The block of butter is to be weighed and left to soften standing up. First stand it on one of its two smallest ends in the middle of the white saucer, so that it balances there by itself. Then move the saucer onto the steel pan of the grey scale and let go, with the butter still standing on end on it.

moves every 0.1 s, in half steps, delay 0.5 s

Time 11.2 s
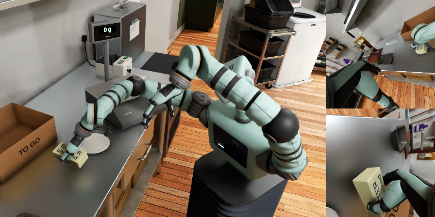C532 R426684450459581542464528411052t514508604i518572605m504573605e480643520 L506616419500600500581500558081t513510603i518411604m503410605e586600397

R511490509526476490500
R510490512524476490500
R510488512525476492500
R510488512527476492500
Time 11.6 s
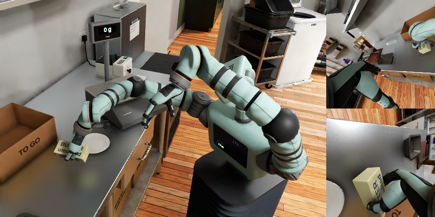C532 R427682453456575550483547414052t514508604i518572605m504573605e481642517 L506616419500600500581500558081t513510603i518411604m503410605e586600397

R512488511526476490500
R512488511526476490500
R510490512525476492500
R510490512525474492500
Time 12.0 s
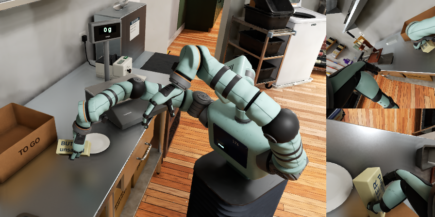C532 R428680456451568555503564423052t514508604i518572605m504573605e481641513 L506616419500600500581500558081t513510603i518411604m503410605e586600397

R511490513526476490500t499512499
R511488513526476490500
R512488511525476492500
R512488511525476492500
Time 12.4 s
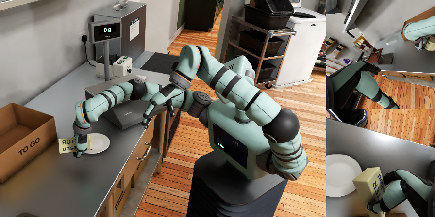C532 R430679458445561557522577440052t514508604i518572605m504573605e482641509 L506616419500600500581500558081t513510603i518411604m503410605e586600397

R510490512527476492500
R511490513527476492500
R511490513524476490500
R510488512524476490500
